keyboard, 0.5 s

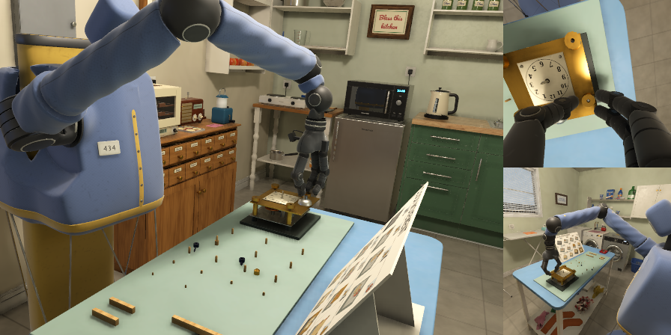R 195 364 1144, -1 100 0, 70 0 71, 26, tips 0 -26 176, 15 23 178, -15 24 178. Base. Camera 472, 2 26 96, 100 -8 0

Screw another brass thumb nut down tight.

> d2 q51 x1
